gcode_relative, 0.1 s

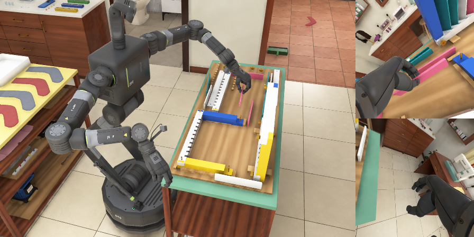R 455 -389 140, 0 0 -100, 93 -37 0, 50, tips 15 14 124, 24 79 126, 6 80 126, -10 40 66, -21 39 59. L 519 386 125, 0 0 -100, -98 -22 0, 2, tips 15 -39 124, 24 -56 125, 6 -56 125, -10 -42 56, -22 -41 51. Base. Camera 963 -1125 1171, -39 68 -63, 88 48 -3

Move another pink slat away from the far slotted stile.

T1 G91 G1 X0.0 Y0.0 Z0.0 A0.0 B0.0 C0.0 S50.1
T2 G91 G1 X0.0 Y-0.5 Z-4.0 A0.0 B-0.3 C0.0 S0.0
